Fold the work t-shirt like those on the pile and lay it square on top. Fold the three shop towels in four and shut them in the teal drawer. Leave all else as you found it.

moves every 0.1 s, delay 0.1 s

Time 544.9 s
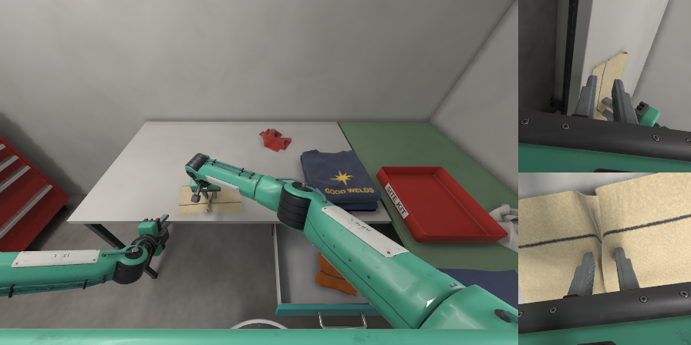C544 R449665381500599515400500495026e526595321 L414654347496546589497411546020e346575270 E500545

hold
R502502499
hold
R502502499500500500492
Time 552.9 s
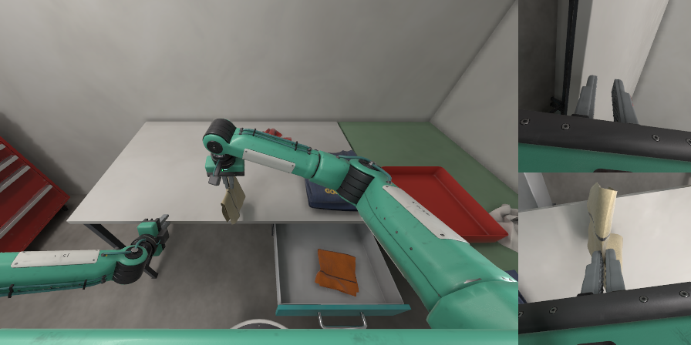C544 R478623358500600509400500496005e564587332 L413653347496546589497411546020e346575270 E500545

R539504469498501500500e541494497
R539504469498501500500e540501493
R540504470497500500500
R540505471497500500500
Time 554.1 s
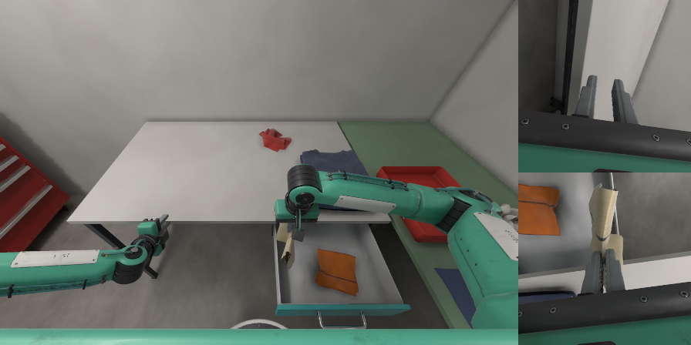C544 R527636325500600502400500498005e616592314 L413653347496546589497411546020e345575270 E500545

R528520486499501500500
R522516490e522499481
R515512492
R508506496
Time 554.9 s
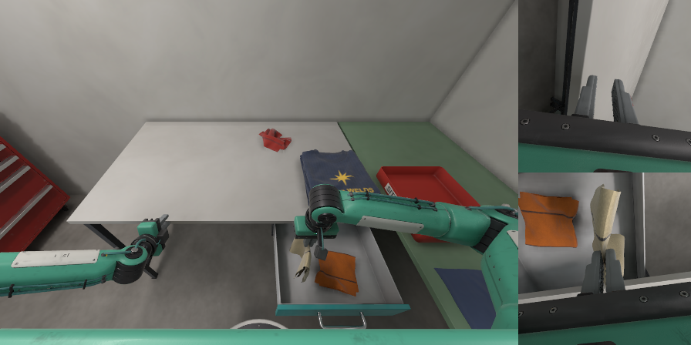C544 R539645320500600501400500499005e630593302 L413654347496546589497411546020e345575270 E500545

hold
hold
hold
hold
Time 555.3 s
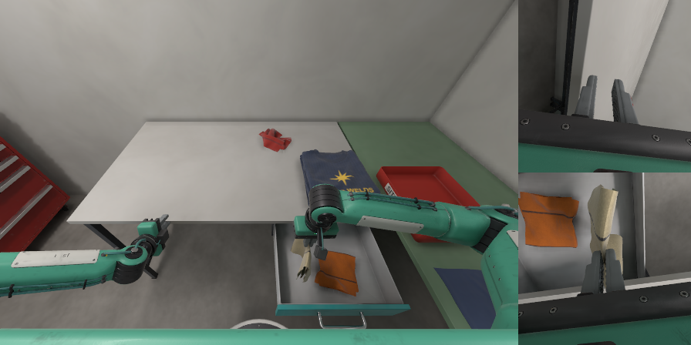C544 R539645320500600501400500499005e630593302 L413654347496546589497411546020e345575270 E500545

hold
hold
hold
hold
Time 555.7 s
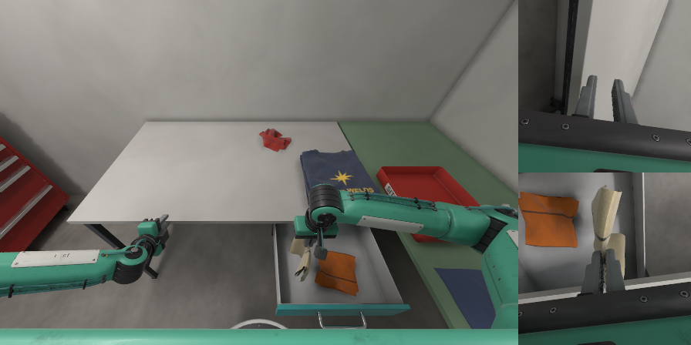C544 R539645320500600501400500499005e630593302 L413654347496546589497411546020e345575270 E500545

hold
hold
hold
hold
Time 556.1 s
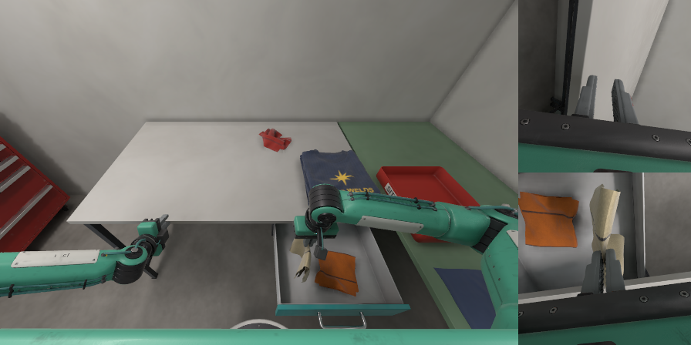C544 R539645320500600501400500499005e630593302 L413654347496546589497411546020e345575270 E500545

hold
hold
hold
hold
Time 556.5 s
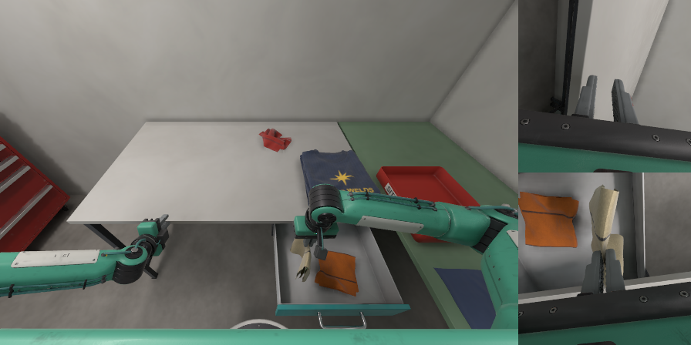C544 R539645320500600501400500499005e630593302 L413654347496546589497411546020e345575270 E500545

hold
hold
hold
hold
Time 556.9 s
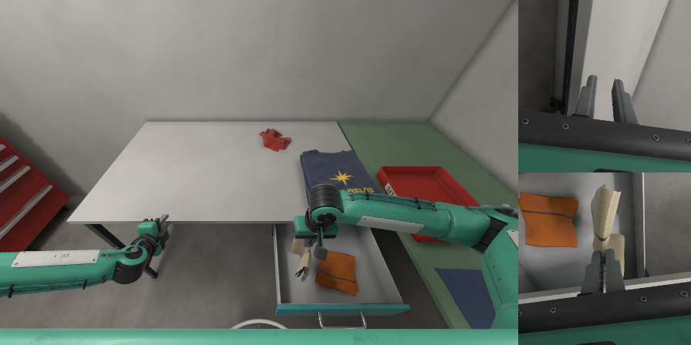C544 R539645320500600501400500499005e630593302 L413654347496546589497411546020e345575270 E500545

hold
hold
hold
hold
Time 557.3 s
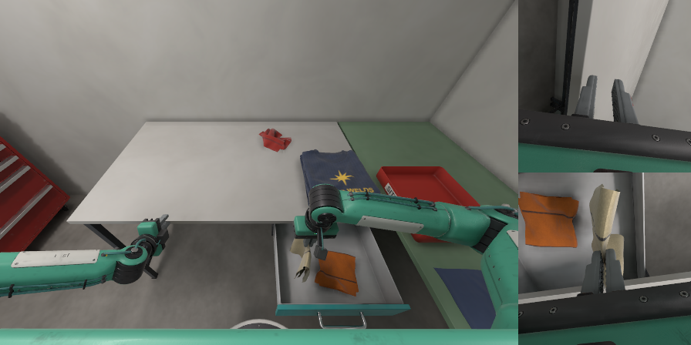C544 R539645320500600501400500499005e630593302 L413654347496546589497411546020e345575270 E500545

hold
hold
hold
hold
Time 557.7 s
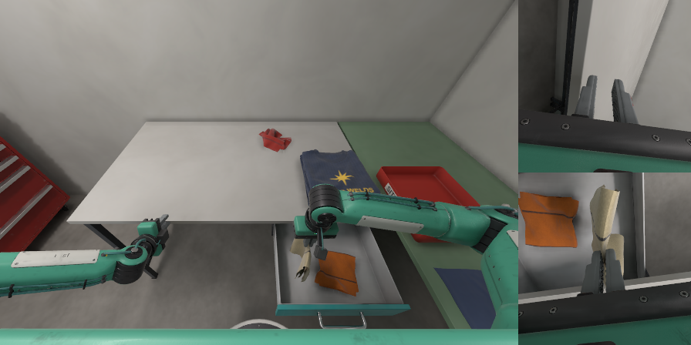C544 R539645320500600501400500499005e630593302 L413654347496546589497411546020e345575270 E500545

hold
hold
hold
hold
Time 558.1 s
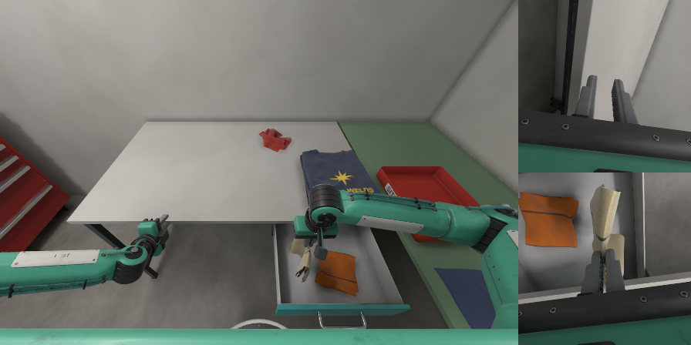C544 R539645320500600501400500499005e630593302 L413654347496546589497411546020e345575270 E500545

hold
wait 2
R497502502
R493505506
R488510510499500500500
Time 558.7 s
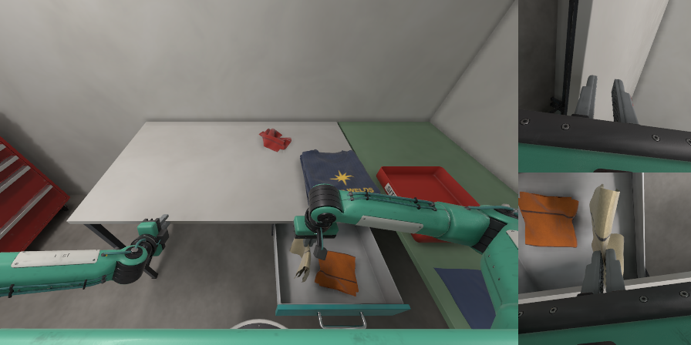C544 R538645320500600501400500499005e629594302 L413653347496546589497411546020e345575270 E500545

R486514512
R484518512
R484521511500500501500
R485524508
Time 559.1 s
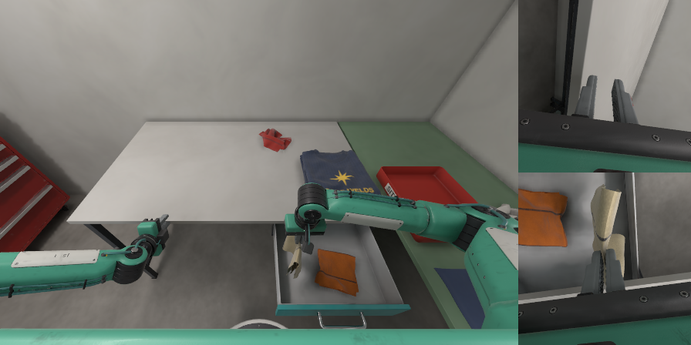C544 R533652325500600499400500499005e623597306 L413654347496546589497411546020e345575270 E500545

R487526505
R492529503501500502500
R499529501501500504500
R509526499500500508500e515504484
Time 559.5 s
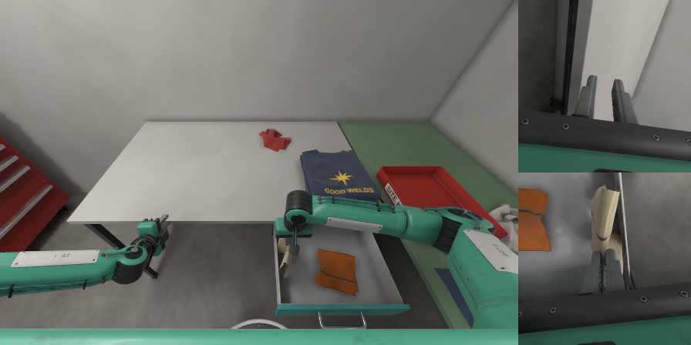C544 R527663328499600499400499499005e618604306 L413654347496546589497411546020e346575270 E500545

R517522499500500510500
R522517500500500511500
R525515500500500511500
R525514500501500511500
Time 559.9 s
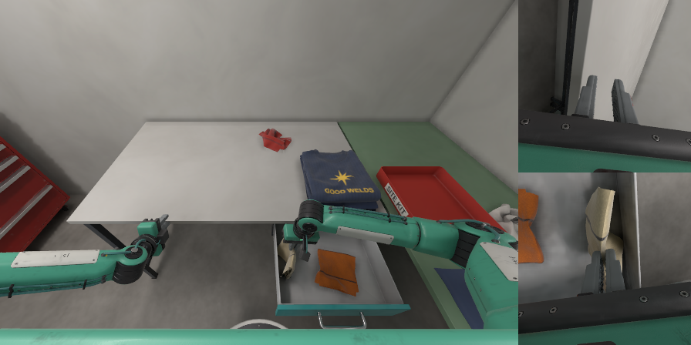C544 R533674328486599499401486499005e627605297 L413654347496546589497411546020e345575270 E500545

R525514499500500512500
R524515499500500512500
R523516500500500511500
R523518500500500511500
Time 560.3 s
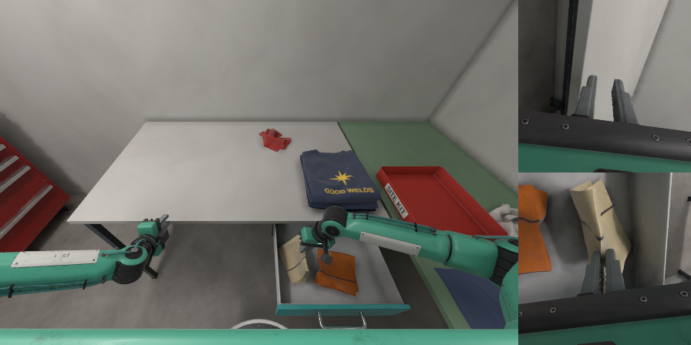C544 R543680328470595499405470499005e638602285 L413653347496546589497411546020e345575270 E500545

R522519500500500512500
R520519499500500512500
R518519499500500512500
R516519499500500511500
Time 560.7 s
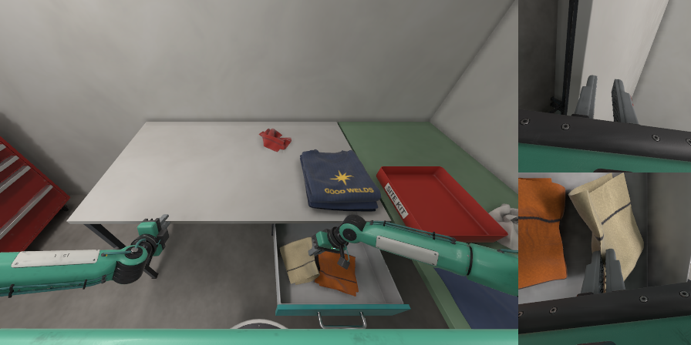C544 R552688328454589499411454499005e644601276 L413653347496546589497411546020e345575270 E500545

R514518500500500510500
R510514499500500507500
R506509500501500505500
R503505499501500503500
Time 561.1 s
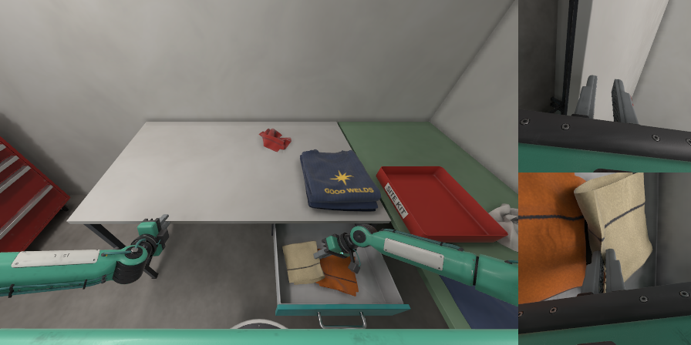C544 R559696328442581498419442499005e644603271 L413653347496546589497411546020e345575270 E500545

hold
hold
hold
hold
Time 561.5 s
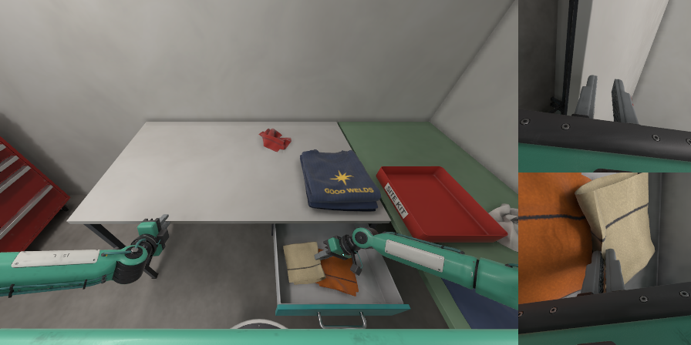C544 R559698328440580499420440499005e644604270 L413653347496546589497411546020e345575270 E500545

hold
R499499499
hold
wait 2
R495496500500500500517e499498505
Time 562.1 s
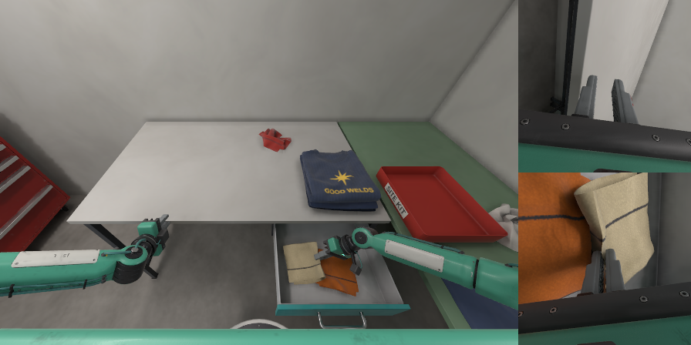C544 R559697328440580499420440499005e644604270 L413653347496546589497411546020e345575270 E500545

R491494500
R495495499
R503496499
R511494499
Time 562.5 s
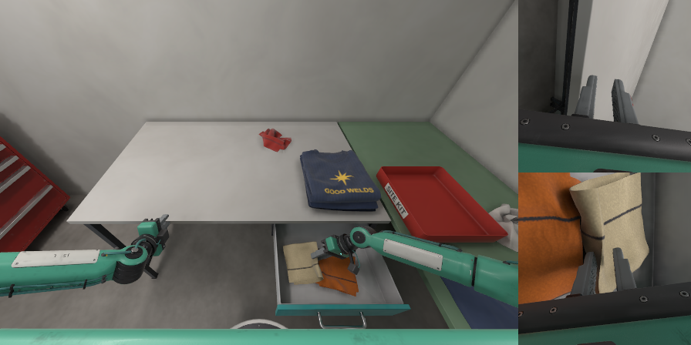C544 R557696328440580499420440499022e644603272 L413654347496546589497411546020e345575270 E500545

R514491499
R516486499
R515481499
R510480498501501496500
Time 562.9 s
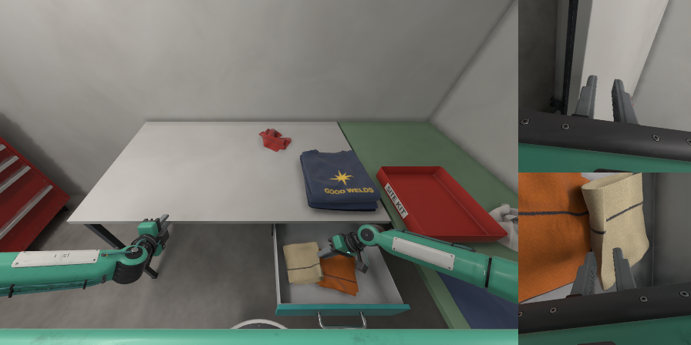C544 R563691328440580499420440499022e647600269 L413654347496546589497411546020e345575270 E500545

R504479497502501491500
R501475495502501487500
R501470495503501485503
R502467497503502484500
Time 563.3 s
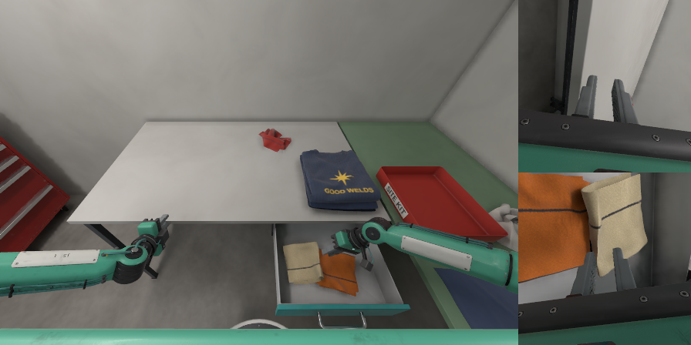C544 R565681327452588502412452499022e651592268 L413654347496546589497411546020e345575270 E500545

R501465498504502483500
R499463501507502485500
R495461504509502487500
R488461507510502487500e494498518
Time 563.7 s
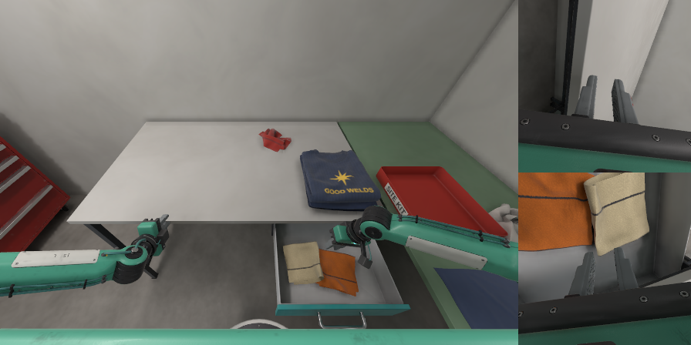C544 R565666327473596511404473499025e652587270 L413654347496546589497411546020e345575270 E500545

R482460508511502487503e489502526
R479460510511502488500
R478461510510502489500
R481468509508501491500
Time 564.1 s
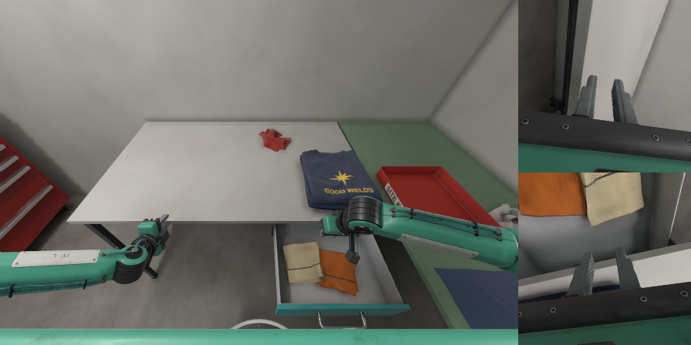C544 R557649331492596527400492499028e648587279 L413654347496546589497411546020e345575270 E500545

R484475507506501493500
R492486503
R497495500501500499500
hold
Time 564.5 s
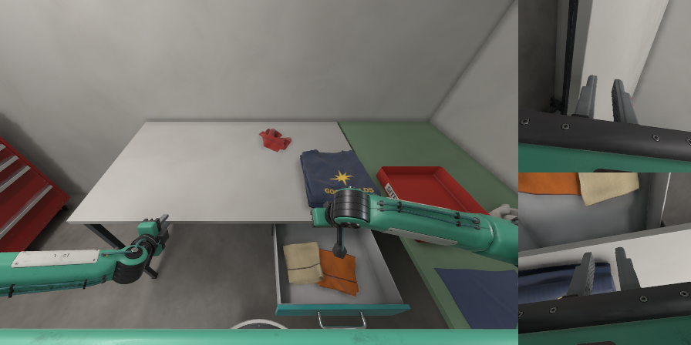C544 R552640334500594534400500500028e641590290 L413654347496546589497411546020e346575270 E500545

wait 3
R501500499
hold
R501500499
hold
hold
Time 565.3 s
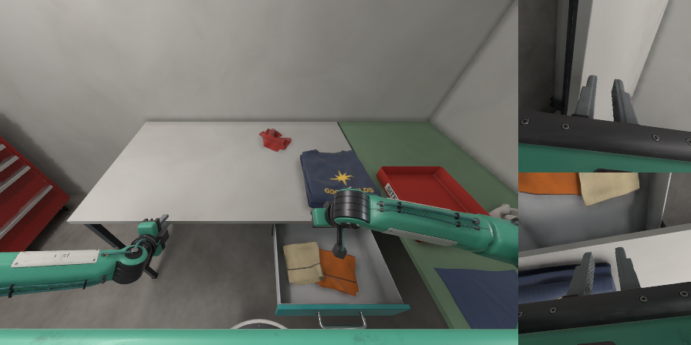C544 R552641334500594534400500500028e641590290 L413654347496546589497411546020e345575270 E500545

R498496505501497499500 L499497502497502499500
R496491512501494498500 L497493504494504497500
R493486518501491496500 L496489507492505495500
R491483523501488495500 L497487509489506493500
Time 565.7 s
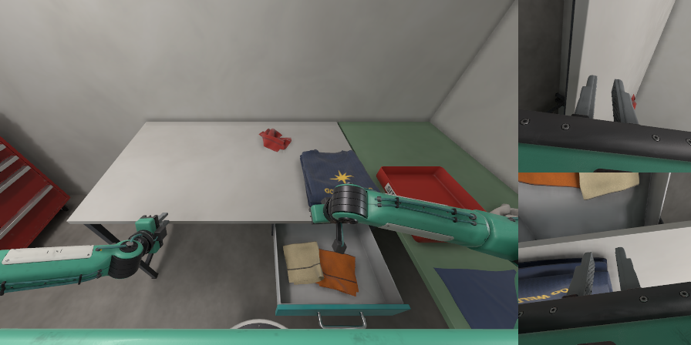C544 R551638338500594535400502494028e640589291 L412652349500551586496414551020e344572268 E500545

R491481528502487494500 L498485510487507492500
R491480531502486494500e487487522 L499483511486508491503
R490482531502485494500e487485522 L501482510486509491500
R491483531503485495503 L502481510487508491500
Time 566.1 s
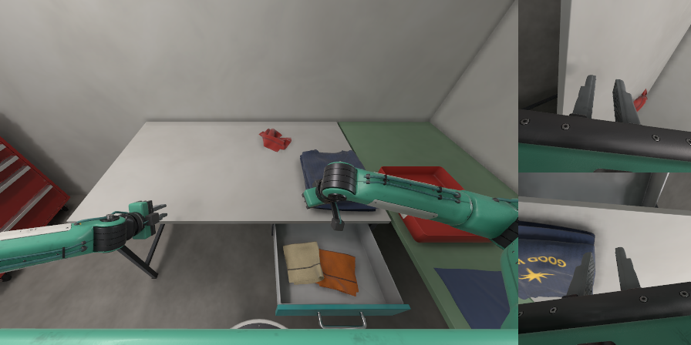C544 R547631350501593537404511474028e635585300 L411646353516566574493426567023e341564262 E500545

R491486528502487495500 L503483509488507492500
R493487527502488495500e492496511 L503483508488507493500e503477511
R493489526502489495500e488493514 L503485507488507493500e504477514
R493491526502489495500e488492514 L504484508489506493500e505483512
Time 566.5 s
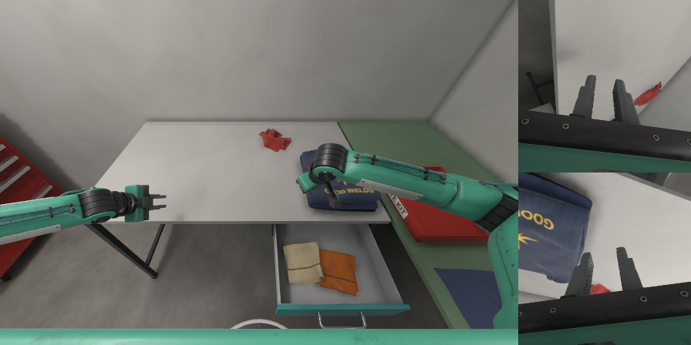C544 R543626363500592540412519456031e630582307 L412639358532575558493441580023e341556262 E500545

R493493525502489496500e489492513 L504485507489505493500e503493510
R493493528502488495500 L505483507489505492500e503497510
R493494532502487494500 L507480509489505489503e503503510
R491495534502486494500 L509478510490504486500
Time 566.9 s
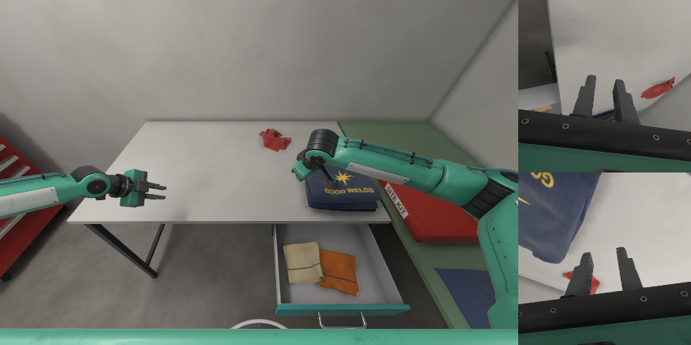C544 R540622375500591542423527442031e625577313 L414632361545578543494455589023e342552266 E500545

R491496536503485493500 L511476511492502483500
R492495537503486493500 L514474511493500482500
R492496537503486493500 L516474511493499482500
R493496538503486493500 L518474511493499482500
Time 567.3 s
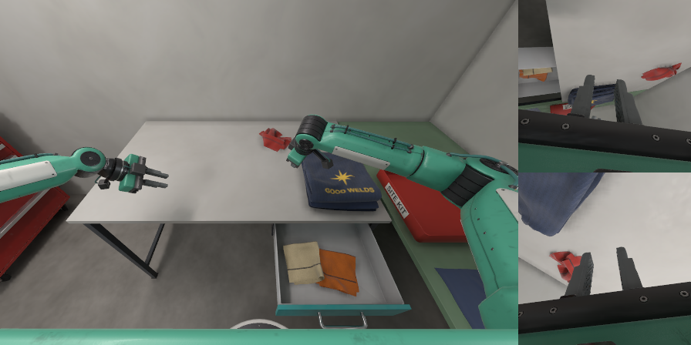C544 R536620391500590544440536428031e617574319 L419622366564569532487469594026e344553269 E500545

R493497539502486492500 L519474511493499482503
R493497540502486493500e474492515 L521474511493499482500
R492497540503485493500e474491514 L523473510493499483500
R494497538503486493500 L523474509493499483500
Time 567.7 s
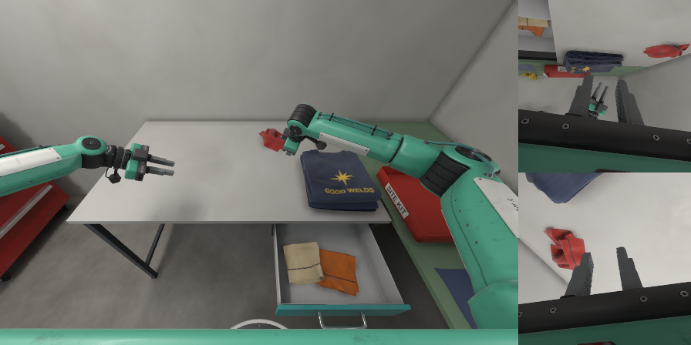C544 R532620408500588547461543419031e607572325 L427611372580553527479484596029e346556274 E500545

R494497536503487493500 L522475509493499484500
R495498530502490495500 L519479508495499487500e506521510
R496499523502492496500 L515483505496499490500e505524508
R499499513501495498500 L509490502497499494500e504516506
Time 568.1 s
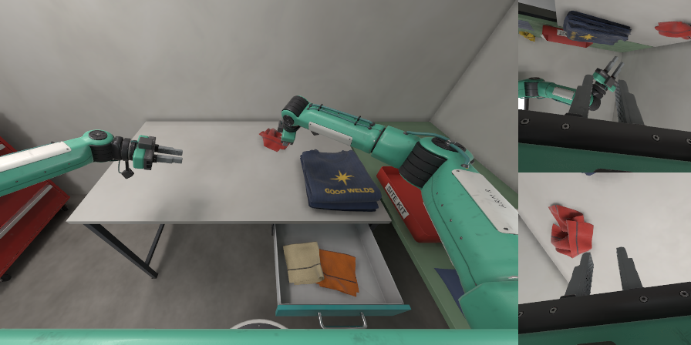C544 R529619423500587549480548415031e596569330 L435602375590537524475497597029e348560279 E500545

R500498504501498499500 L505494500499500497500e503506505
hold
L501499499
hold
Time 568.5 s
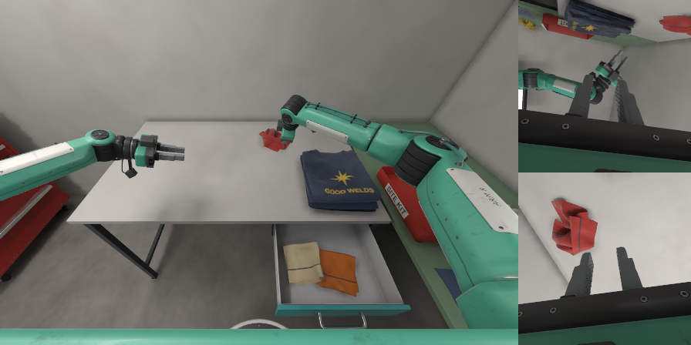C544 R529619426500587550484549414031e594569331 L437600376591534523475500597029e348564280 E500545

L501499499
hold
hold
R502498499
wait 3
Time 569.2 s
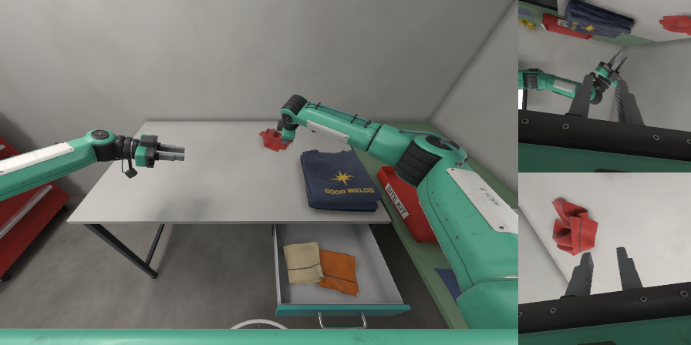C544 R529619426500587550483549415031e594569331 L437600376591534523475500597029e348564280 E500545

B503501500
R501499498 B510503500
B520507499
B529510499
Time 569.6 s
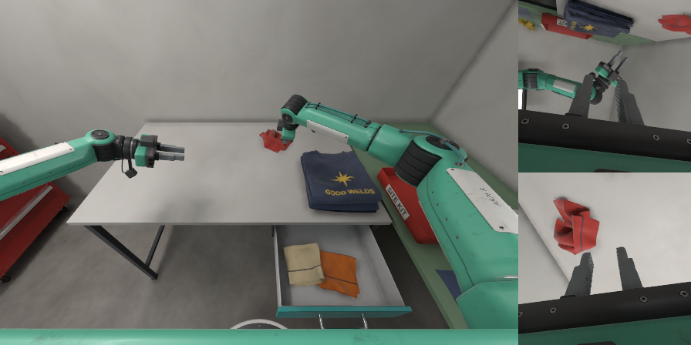C544 R529619426500586550483549415031e594569331 L436600377591534524475500597029e348564280 E500545

L500501502500500500500 B538513500
L500500500 B545515500
B549517500
B551518500
